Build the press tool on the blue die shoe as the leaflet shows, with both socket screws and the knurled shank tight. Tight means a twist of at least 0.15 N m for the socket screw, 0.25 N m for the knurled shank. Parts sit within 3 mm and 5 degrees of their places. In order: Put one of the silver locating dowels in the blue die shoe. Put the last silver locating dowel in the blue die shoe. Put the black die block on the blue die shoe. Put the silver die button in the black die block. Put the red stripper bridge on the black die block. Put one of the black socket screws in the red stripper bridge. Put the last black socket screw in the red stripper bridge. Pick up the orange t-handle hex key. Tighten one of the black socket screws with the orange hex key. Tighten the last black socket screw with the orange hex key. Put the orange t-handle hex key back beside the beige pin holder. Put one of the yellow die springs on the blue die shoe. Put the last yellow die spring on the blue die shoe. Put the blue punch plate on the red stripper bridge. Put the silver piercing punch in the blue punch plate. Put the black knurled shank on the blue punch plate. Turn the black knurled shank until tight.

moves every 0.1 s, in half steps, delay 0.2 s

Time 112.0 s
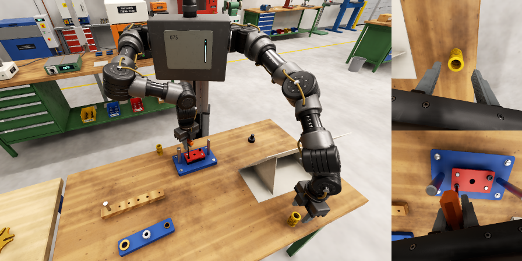C540 R493661405500600500578500563017e439569392 L601674329499600500512500401055e592575385

R498492501
R499486498
R500486500501496502500
R500490500500466503500
R500496500498432501500e509478498
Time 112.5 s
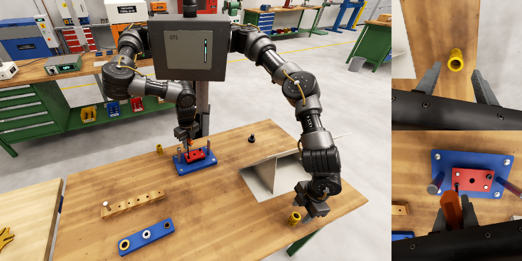C540 R493659404500600500577500564017e439567392 L601674329499600500512500401055e592575385

R500500500500402500500
R500500500500388500500
R500500503500382500500
R498498501500380500500e510474500
R498498501500380500500
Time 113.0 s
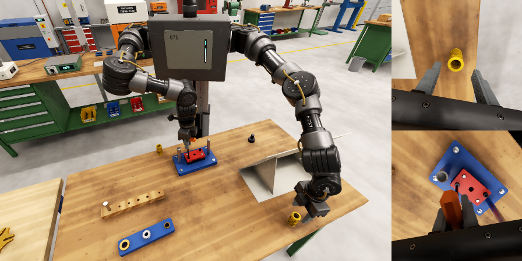C540 R493659404500600500507500600017e441562392 L601674329499600500512500401055e592575385

R500500500500380500500e516470500
R500500500500380500500
R500498500500378500500
R500498500500378500500
R498500501500380500500e518474504
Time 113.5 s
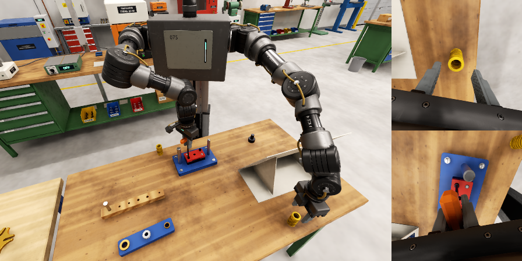C540 R493659404500600500417500556017e444556392 L601674329499600500512500401055e592575385

R500500500500380500500e506492501
R500500500500378500500
R500498500502378499500e494504499
R500498500500380500500e500502500
R500500500500380500500
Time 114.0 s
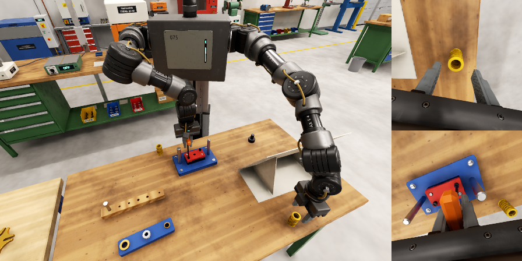C540 R493659405500600500410500457017e446553392 L601674329499600500512500401055e592575386

R500500500499378498500e497502500
R498500501500378500500
R498498501500378500500e500496500
R500498500500378500500e500500500
R500500500500378500500
